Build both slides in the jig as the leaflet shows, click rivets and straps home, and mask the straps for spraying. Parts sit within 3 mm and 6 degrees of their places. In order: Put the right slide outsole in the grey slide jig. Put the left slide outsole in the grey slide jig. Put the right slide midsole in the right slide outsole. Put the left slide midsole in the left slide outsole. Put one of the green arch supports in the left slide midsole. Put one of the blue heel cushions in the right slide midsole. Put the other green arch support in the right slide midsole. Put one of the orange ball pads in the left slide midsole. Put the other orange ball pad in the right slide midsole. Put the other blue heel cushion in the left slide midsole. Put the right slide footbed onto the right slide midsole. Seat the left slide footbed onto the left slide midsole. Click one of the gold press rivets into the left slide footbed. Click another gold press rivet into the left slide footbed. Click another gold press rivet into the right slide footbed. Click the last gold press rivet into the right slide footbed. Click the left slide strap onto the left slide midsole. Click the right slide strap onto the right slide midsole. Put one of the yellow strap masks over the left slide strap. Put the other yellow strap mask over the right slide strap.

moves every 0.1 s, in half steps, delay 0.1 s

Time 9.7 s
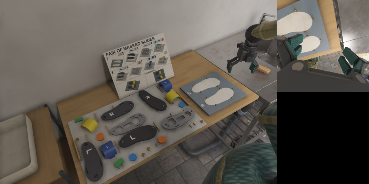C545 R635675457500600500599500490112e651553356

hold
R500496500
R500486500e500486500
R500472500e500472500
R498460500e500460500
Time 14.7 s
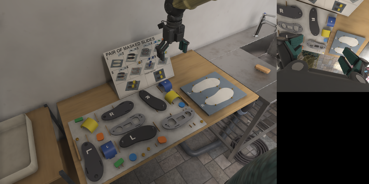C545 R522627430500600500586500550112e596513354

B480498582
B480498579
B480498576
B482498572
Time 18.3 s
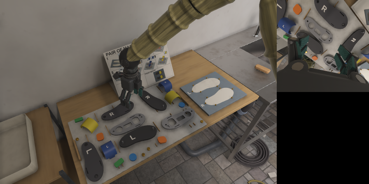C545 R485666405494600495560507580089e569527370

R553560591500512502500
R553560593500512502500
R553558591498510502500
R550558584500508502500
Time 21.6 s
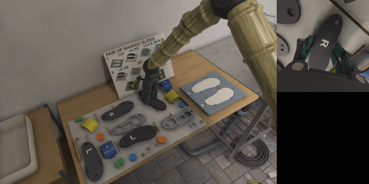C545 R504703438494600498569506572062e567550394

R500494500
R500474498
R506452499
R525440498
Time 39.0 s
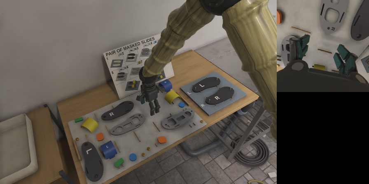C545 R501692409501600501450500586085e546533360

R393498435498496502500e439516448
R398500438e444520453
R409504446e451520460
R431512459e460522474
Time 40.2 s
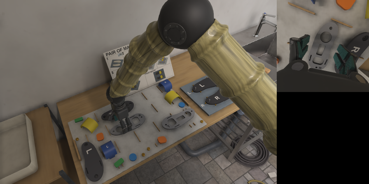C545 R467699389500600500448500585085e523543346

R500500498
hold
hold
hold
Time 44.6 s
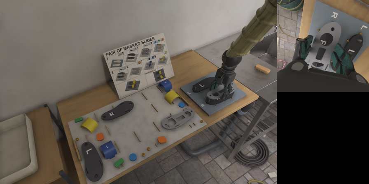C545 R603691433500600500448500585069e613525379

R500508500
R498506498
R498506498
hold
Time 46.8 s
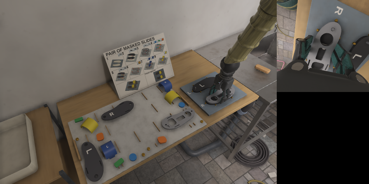C545 R604700433500600500448500585069e612531387

hold
R500500498
hold
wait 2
R500500500500500500510
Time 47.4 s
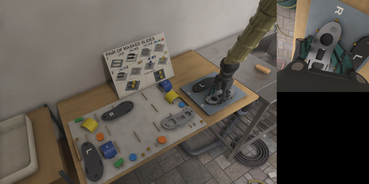C545 R604700433500600501448499585069e612531387

R500500500500500500509
hold
hold
R500496498
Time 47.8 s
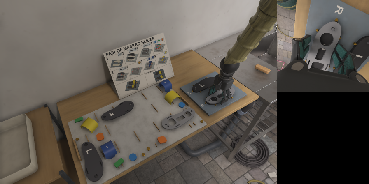C545 R604701433500600500448500585078e612531387

R498478498
R491458493
R469452481
R445458465500502500509
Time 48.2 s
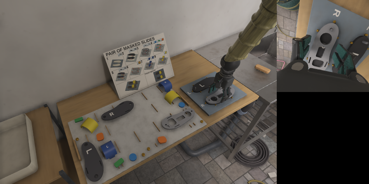C545 R602695432500600501448499585078e612528384

R418474451
R396488442500502500500
R388496436e408486466
R389496434498502500500
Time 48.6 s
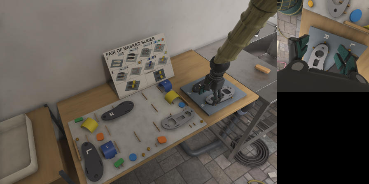C545 R583690422500600501449499586087e600522376

R389496432498504502500
R389498434500504502500
R400502440
R413506450498502502500
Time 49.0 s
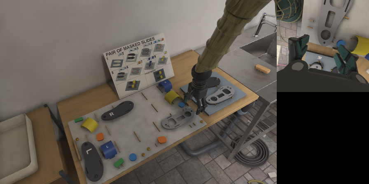C545 R557690406501600501451500587087e575521365

R438518466
R467530481
R485528494
R496518499
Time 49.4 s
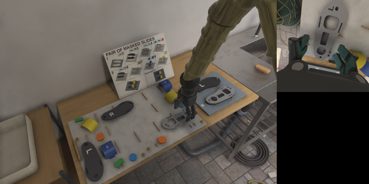C545 R549695401501600500452500588087e568523364

R500510498
R500508498
R500506500
R500504500
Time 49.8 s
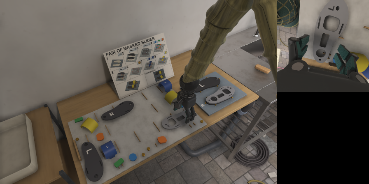C545 R548697401500600500452500588087e567525367

hold
hold
hold
hold
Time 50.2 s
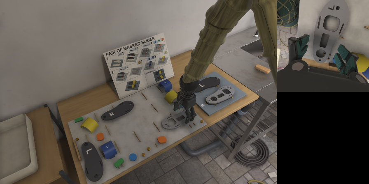C545 R548698401500600500452500588087e567526368

R498512500
R496524499
R498526500
R500520500
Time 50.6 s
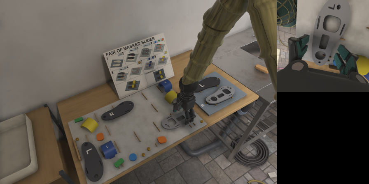C545 R548701401500600500452500588087e566528370

R500510498
R501502496502500500480
R500500498
hold
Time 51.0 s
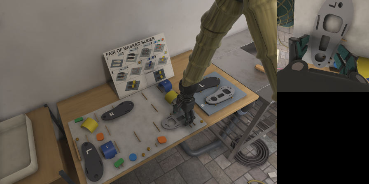C545 R548703401500600500452500588081e565530372

hold
R500496500
R500478500
R505456507500502498500
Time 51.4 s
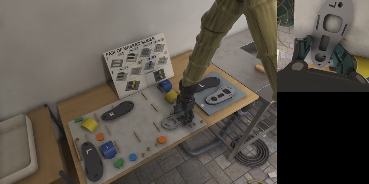C545 R548703401500600500452500588072e565529372

R520448525500516498500e521470469
R532454545500532500500e525476482
R536470554498552500500e513490492
R535486552498566500500e494500497
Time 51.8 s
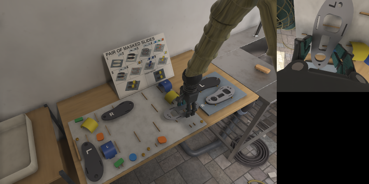C545 R553693408500600500467500595072e570523366

R530492545500572500500
R528494541502574498500
R528494539502574498500
R527496538500572500500
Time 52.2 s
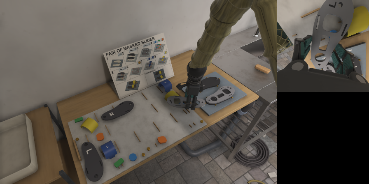C545 R560691419500600500529500596072e566525366

R526496540500572500500
R528496541500572500500e462518500
R527494538500572500500
R527494538500572500500
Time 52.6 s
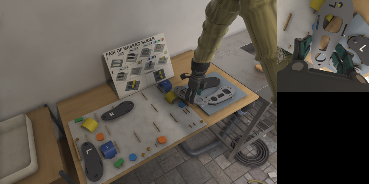C545 R566690427500600500569500572072e561528366

R528496539502574498500
R528496541502572498500
R526494540500572500500e453534505
R527494538500572500500e452538507
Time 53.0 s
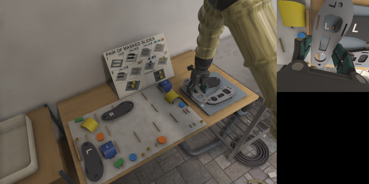C545 R572689436500600500597500525072e553533367

R528496539500574500500e456540511
R528496539500572500500e459542514
R528496541500574500500e461544514
R528496541500574500500e465546517
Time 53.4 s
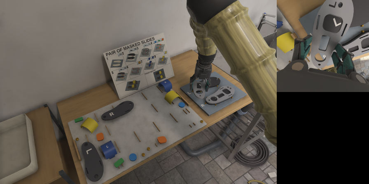C545 R578688444500600500595500470072e543541369

R528494541500572500500e467546517
R530494543500572500500e472548522
R537498552502568500500
R540502557502558500500
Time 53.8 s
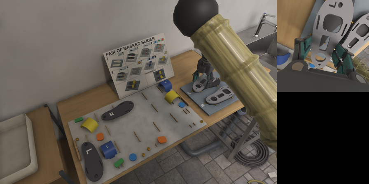C545 R585687456500600500561500420072e535554376

R534516546500536500500
R522526530500516500500
R510524512
R502514502
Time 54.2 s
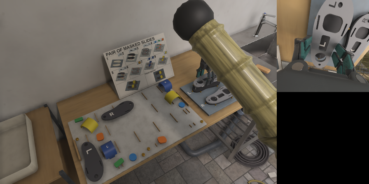C545 R590691463500600499546500411072e537560382

R500508498502500498500e493510503
R500506498e492510501
R498506498500500500500
R498504498
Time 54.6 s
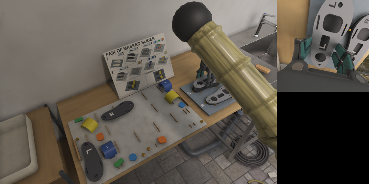C545 R590694463500600500546500411072e537562383

R500502498
hold
hold
hold
hold
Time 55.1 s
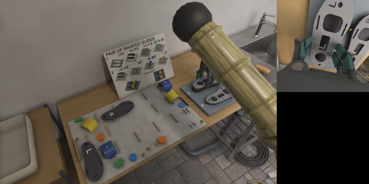C545 R590694463500600500546500411072e537562384

R500506500500502498500
R500510502
R498510502
R500506500
R500506498
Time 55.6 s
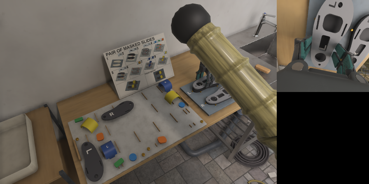C545 R590696463501600500545500411072e536564385

R500506498
R500510498
R500512498
R500512498
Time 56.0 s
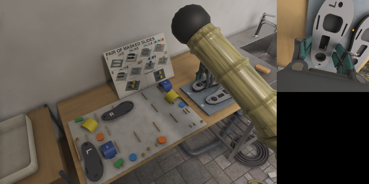C545 R590698463501600500545500411073e537565385

R500510498
R500508500
R500504500
R500502498
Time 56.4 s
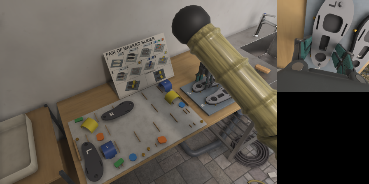C545 R590700463501600500545500411072e537566386

hold
hold
R500500498500500500510
R500500498500500500509
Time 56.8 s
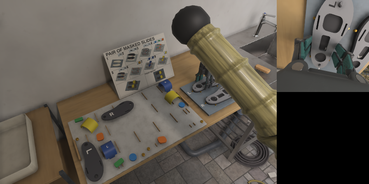C545 R590701463501600500545499411072e537566386

hold
hold
R500494500
R498476500e492494489
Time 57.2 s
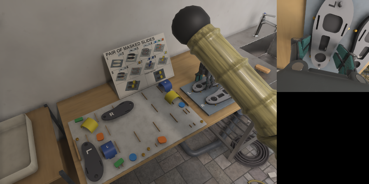C545 R590701463501600500545499411082e537566387

R494454497
R477444490
R454444485500500500476
R421458476500496500500e452484440
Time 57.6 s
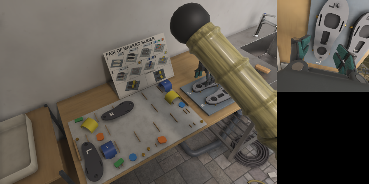C545 R587692462501600500545500411081e535562382

R394476468498490500500e442494430
R380492464498484500500e442498430
R380498465500478500500e449500434
R380500465500474500500e455498436
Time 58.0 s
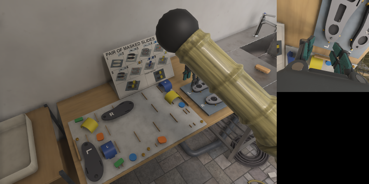C545 R564687456501600500553499415058e524560368

R378502463500470500500e459500439
R378500463500468502500e464500442
R378500463500466502500e468502445
R378500465500466502500e470504445
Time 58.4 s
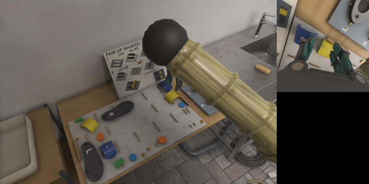C545 R538688448501600500571499429058e514560354

R378502463500466502500e469508449
R378502463500466500500
R380502465500466500500
R378502465500466502500
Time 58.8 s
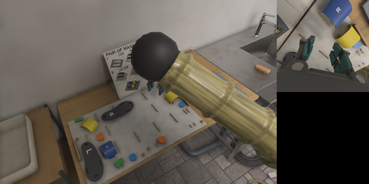C545 R511688440501600500587499450058e507562342

R380500465500468502500e477516462
R378500463500468502500e475522462
R378502463500466502500e479522468
R380502465500466502500e480524475
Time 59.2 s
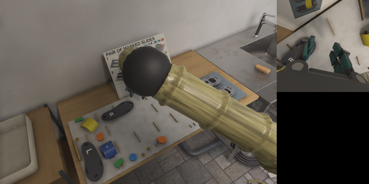C545 R485689433501600500596499473058e502566333

R378500465500466502500e479526477
R378500465500466502500
R378502463500466502500
R380502465500468502500
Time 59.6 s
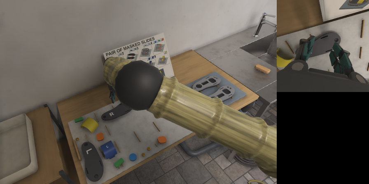C545 R458689425501600500600499499058e497572328

R380502465500468502500e481542493
R380502465500468502500
R378502463500470502500
R378500465502476502500
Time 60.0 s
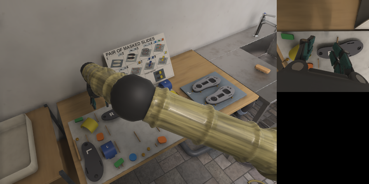C545 R432690418501600499597499523058e493581327

R380502465502482502500
R391506469500488502500e483570520
R407512476500494502500
R438524484
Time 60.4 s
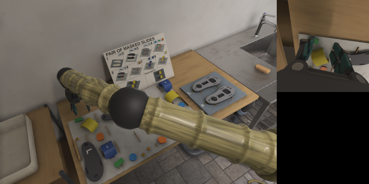C545 R405691410501600500594499535058e489598331

R467530493
R486526498500500502500
R496518499
R500514500
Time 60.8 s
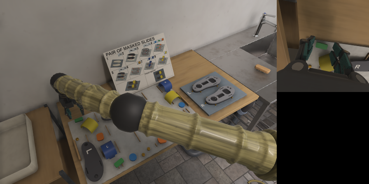C545 R400697409501600500594499535058e488605334

R502510500
R502506500
hold
R500500500
